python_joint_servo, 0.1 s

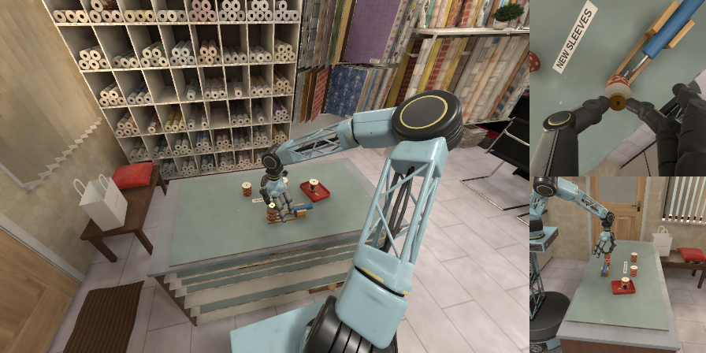R joints 53 48 67 117 -57 54 -166, 633 -26 975, 2 1 -100, -85 -52 -2, 24, tips 0 -25 175, 30 94 176, 0 22 178, -30 98 176. Torso joints 531. Base. Camera 22 180 1692, 74 -21 -64, -27 -96 0
arm.servo_j([0.923, 0.837, 1.169, 2.048, -0.987, 0.948, -2.902])
arm.gripper.move(0.024)
arm.move_thumb(0.000, -0.025, 0.175)
arm.move_index(0.030, 0.094, 0.176)
arm.move_middle(0.000, 0.022, 0.178)
arm.move_ring(-0.030, 0.098, 0.176)
torso.move(0.531)
base.move(0.000, 0.000, 0.000)

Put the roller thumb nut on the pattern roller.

arm.servo_j([0.919, 0.840, 1.163, 2.049, -0.993, 0.943, -2.899])
arm.gripper.move(0.009)
arm.move_thumb(0.000, -0.016, 0.172)
arm.move_middle(0.000, 0.009, 0.173)
